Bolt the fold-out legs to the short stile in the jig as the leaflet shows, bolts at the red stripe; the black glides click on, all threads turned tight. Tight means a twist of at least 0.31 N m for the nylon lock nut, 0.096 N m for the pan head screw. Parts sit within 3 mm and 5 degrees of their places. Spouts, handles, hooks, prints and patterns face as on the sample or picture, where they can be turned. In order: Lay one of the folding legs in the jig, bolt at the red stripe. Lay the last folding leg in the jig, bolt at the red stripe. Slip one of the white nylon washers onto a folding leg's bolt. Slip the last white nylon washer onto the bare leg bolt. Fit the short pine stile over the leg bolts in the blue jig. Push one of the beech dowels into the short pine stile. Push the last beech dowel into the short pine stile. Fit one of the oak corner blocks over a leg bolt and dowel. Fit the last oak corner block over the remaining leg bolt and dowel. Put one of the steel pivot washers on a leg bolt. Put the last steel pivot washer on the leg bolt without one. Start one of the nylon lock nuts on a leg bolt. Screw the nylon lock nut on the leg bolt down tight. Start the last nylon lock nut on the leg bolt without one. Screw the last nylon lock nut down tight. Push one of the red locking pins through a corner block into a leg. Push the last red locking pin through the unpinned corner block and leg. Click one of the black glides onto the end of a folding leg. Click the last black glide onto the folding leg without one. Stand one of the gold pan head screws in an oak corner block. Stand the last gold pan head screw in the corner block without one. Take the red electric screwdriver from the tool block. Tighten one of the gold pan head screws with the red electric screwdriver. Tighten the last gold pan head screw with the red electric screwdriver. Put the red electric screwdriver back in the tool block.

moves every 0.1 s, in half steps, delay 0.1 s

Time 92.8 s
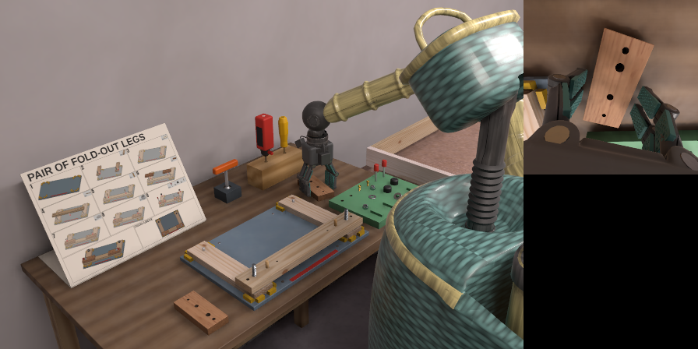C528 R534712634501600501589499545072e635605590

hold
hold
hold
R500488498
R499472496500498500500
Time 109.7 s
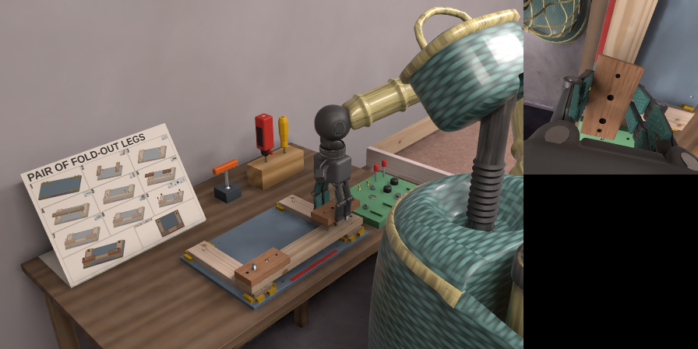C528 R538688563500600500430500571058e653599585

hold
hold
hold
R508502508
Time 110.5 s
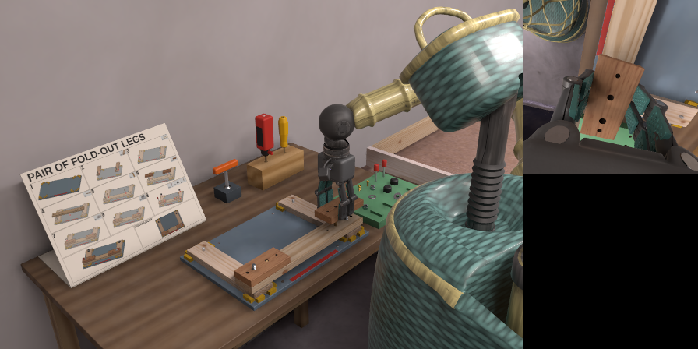C528 R541689565499600499431500572058e657601585

hold
hold
R500502500
R500504500
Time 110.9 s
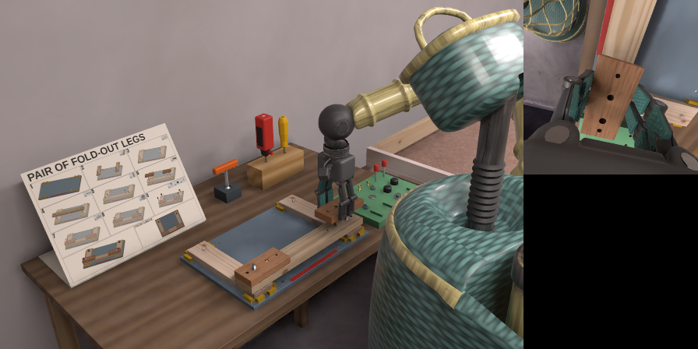C528 R541689565500600499431500572058e656601585

R500506500
R500508500
R498510498
R498510498
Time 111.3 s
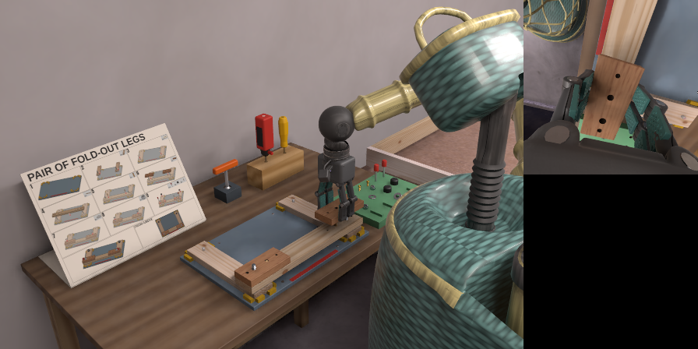C528 R541691565500600500431500572058e656601585

R498514498
R500518498
R500520500
R500520500
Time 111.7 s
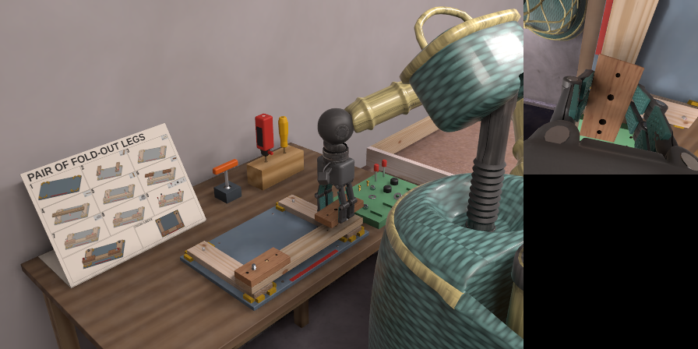C528 R541692565501600501431500572058e655601585

R500520500
R500520500
R500520500
R500518498
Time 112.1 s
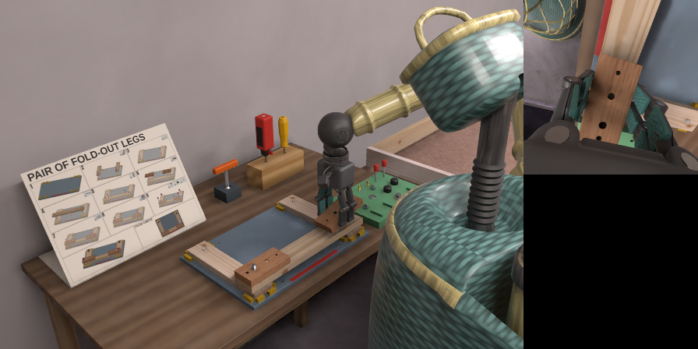C528 R541695565500600501431500572058e655602586

R500520500
R500526500500500500500
R502530500
R500500502
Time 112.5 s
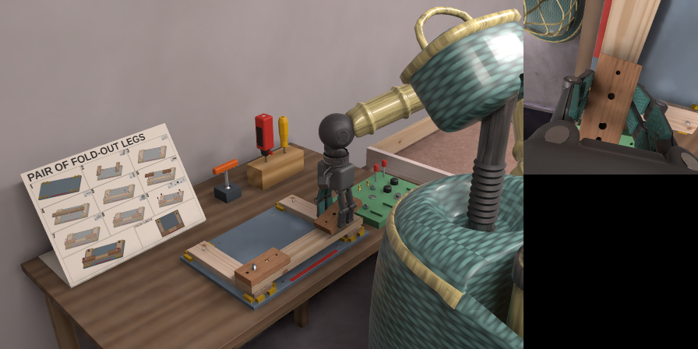C528 R540695565498600500431499572058e655603586

R502494502
hold
hold
hold
